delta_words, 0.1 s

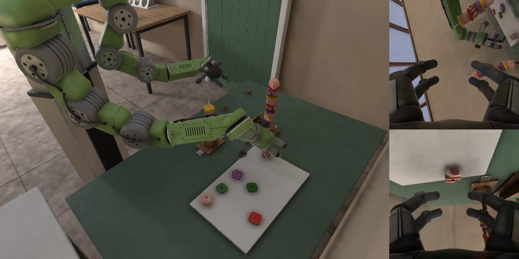R 232 603 613, 59 71 39, -55 0 83, 47, tips 19 -32 131, 18 31 131, -18 31 130, -18 -31 130. L 59 456 877, 16 -28 -95, 60 79 -13, 60, tips 18 38 139, 18 -38 138, -18 -38 138, -18 38 139. Base. Camera 670, -5 65 76, 100 7 0

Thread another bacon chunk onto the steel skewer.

R down 14 near 1 open 1t500500500i500501500m500500500r500500500 L right 0 close 1t500500500i500500500m500500500r500500500 B500500500
